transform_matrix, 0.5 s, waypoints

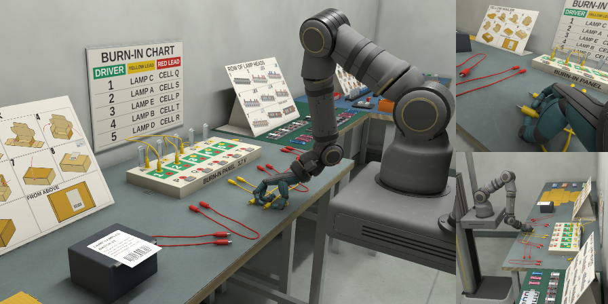R 391 13 -1, 1 55 -84, 100 5 4, 12, tips 14 22 90, 14 57 92, 5 37 63. Base. Camera -75 938 499, 51 -80 -32, -84 -54 2
matrix: -0.068 0.998 0.006 0.391 0.837 0.054 0.545 0.013 0.544 0.042 -0.838 -0.001; gripper: 0.012; thumb: 0.014 0.022 0.090; index: 0.014 0.057 0.092; middle: 0.005 0.037 0.063
base: 0.000 0.000 0.000

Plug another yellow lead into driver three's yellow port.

matrix: -0.069 0.998 0.006 0.391 0.836 0.055 0.546 0.014 0.544 0.043 -0.838 0.000; gripper: 0.005; thumb: 0.015 0.027 0.090; index: 0.015 0.050 0.092
